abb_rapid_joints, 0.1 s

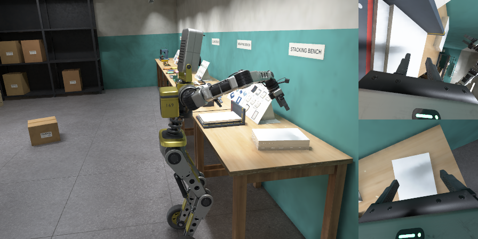R joints 117 25 -116 79 -92 71 -119, 611 -169 249, 48 -15 -86, -16 -98 9, 107. L joints -7 63 24 77 117 -94 -5, 380 457 126, 34 -77 -54, 1 -57 82, 40. Torso joints 402. Base. Camera -162 -1706 700, 9 95 -30, 99 -10 -4
T_ROB_R: MoveAbsJ [117.4,25.1,-115.7,78.8,-91.9,71.0,-119.0], vmax, fine, tool0;
T_ROB_R: g_MoveTo 107.4;
T_ROB_L: MoveAbsJ [-6.6,62.6,24.4,76.9,117.2,-94.2,-5.1], vmax, fine, tool0;
T_ROB_L: g_MoveTo 40.2;
Set_torso [402.3];
Set_base [0.0,0.0,0.0];

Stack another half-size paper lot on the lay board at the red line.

T_ROB_R: MoveAbsJ [116.3,24.1,-115.8,77.6,-92.2,70.3,-118.9], vmax, fine, tool0;
T_ROB_L: MoveAbsJ [-2.0,62.3,19.2,84.6,117.2,-89.6,2.5], vmax, fine, tool0;
T_ROB_L: g_MoveTo 43.2;
